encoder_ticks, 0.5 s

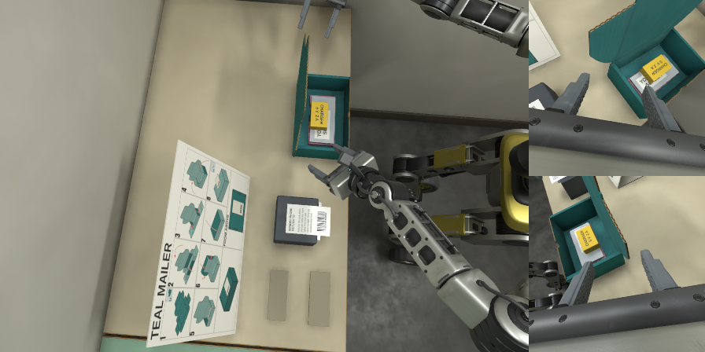R joints 69 32 -24 41 88 -99 -77, 606 -278 181, 17 77 -61, 98 -21 1, 64. L joints 121 39 -132 110 70 -20 48, 532 80 168, 55 -51 -66, -66 -75 2, 73. Torso joints 364. Base. Camera 645 382 1011, 3 -27 -96, -99 -16 1
2836,2414,1778,2511,3049,926,1177,64,3422,2490,551,3300,2840,1823,2591,73,364,0,0,2048

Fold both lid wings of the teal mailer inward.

2837,2414,1778,2510,3049,926,1177,64,3284,2552,715,3155,3376,1754,1837,69,363,0,0,2048
